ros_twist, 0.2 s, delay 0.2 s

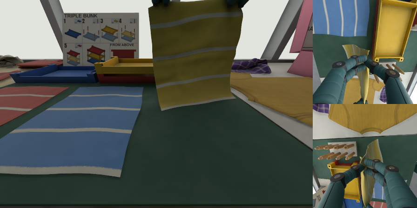R 490 -167 216, 15 0 -99, -99 -1 -15, 0, tips 0 -8 145, 12 6 144, -12 5 144. L 488 -9 218, 14 0 -99, 99 0 14, 0, tips 0 8 145, 12 -3 144, -12 -5 144. Base. Head 0 32. Camera 187 0 144, 85 0 -53, 0 -100 0

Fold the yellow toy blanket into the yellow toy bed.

right_twist: {linear: {x: 0.023, y: 0.044, z: 0.106}, angular: {x: 0.00, y: -0.20, z: 0.00}}
right_gripper: {position: 0.000}
right_thumb: {thumb_x: 0.000, thumb_y: 0.000, thumb_z: 0.000}
right_index: {index_x: 0.000, index_y: 0.000, index_z: 0.000}
right_middle: {middle_x: 0.000, middle_y: 0.000, middle_z: 0.000}
left_twist: {linear: {x: 0.028, y: 0.047, z: 0.116}, angular: {x: 0.00, y: -0.20, z: 0.00}}
left_gripper: {position: 0.000}
left_thumb: {thumb_x: 0.000, thumb_y: 0.000, thumb_z: 0.000}
left_index: {index_x: 0.000, index_y: 0.000, index_z: 0.000}
left_middle: {middle_x: 0.000, middle_y: 0.000, middle_z: 0.000}
cmd_vel: {linear: {x: 0.000, y: 0.000}, angular: {z: 0.00}}
head: {pan: 0.00, tilt: 0.00}
